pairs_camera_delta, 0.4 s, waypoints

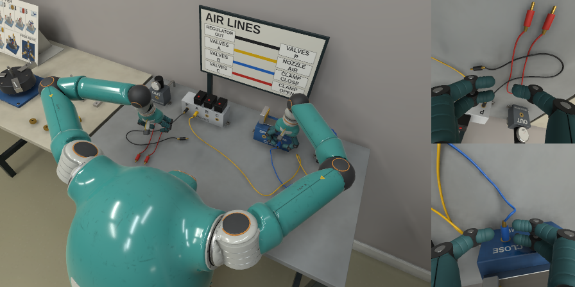R 256 6 1161, -10 60 79, -86 -45 23, 25, tips 0 -21 130, 12 20 131, -12 22 131. L -225 -60 1127, 6 38 92, -99 -9 11, 23, tips 0 21 130, 12 -19 131, -12 -19 131. Base. Camera 943, 2 -64 -76

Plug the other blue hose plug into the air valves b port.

R: position x=+21 y=+24 z=-54 rotation rx=+12.4 ry=+8.8 rz=-6.7 grip=-2 thumb thumb_x=+0 thumb_y=+1 thumb_z=+0 index index_x=+0 index_y=-1 index_z=+0 middle middle_x=+0 middle_y=-2 middle_z=+0 | L: position x=+74 y=+52 z=-32 rotation rx=-6.9 ry=-4.3 rz=-21.9 grip=-1 thumb thumb_x=+0 thumb_y=+0 thumb_z=+1 index index_x=+0 index_y=+0 index_z=+1 middle middle_x=+0 middle_y=+0 middle_z=+0 | base forward=+0 left=+0 turn_left=+0.0
